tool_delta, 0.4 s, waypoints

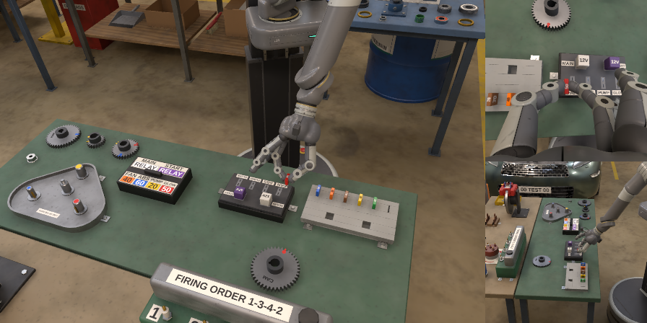R 74 820 816, -29 81 -51, -92 -8 39, 1, tips 0 -13 174, 30 96 176, 0 12 177, -30 103 173. Base. Camera 914, -5 68 73, 100 7 0

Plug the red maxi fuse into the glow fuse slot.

R507599515503500502499t500535478i500498501m500448460r500504497 B500500500
